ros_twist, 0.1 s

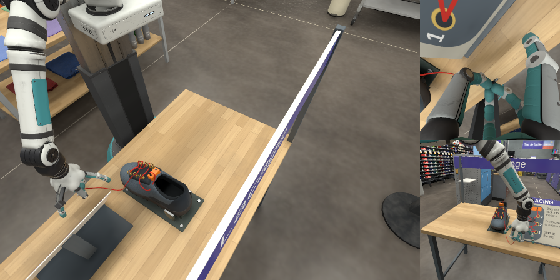R 433 -503 50, 2 4 -100, -100 4 -1, 2, tips 0 -7 133, 90 -29 145, 6 8 134, -7 7 132, -89 -29 145. Base. Camera 1028 -482 849, -39 46 -80, 76 65 0

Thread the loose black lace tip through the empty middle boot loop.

twist: {linear: {x: 0.042, y: -0.063, z: -0.083}, angular: {x: -0.03, y: 0.04, z: 0.27}}
gripper: {position: 0.000}
thumb: {thumb_x: 0.000, thumb_y: 0.000, thumb_z: 0.000}
index: {index_x: 0.000, index_y: 0.000, index_z: 0.000}
middle: {middle_x: 0.000, middle_y: 0.000, middle_z: 0.000}
ring: {ring_x: 0.000, ring_y: 0.000, ring_z: 0.000}
little: {little_x: 0.000, little_y: 0.000, little_z: 0.000}
cmd_vel: {linear: {x: 0.000, y: 0.000}, angular: {z: 0.00}}
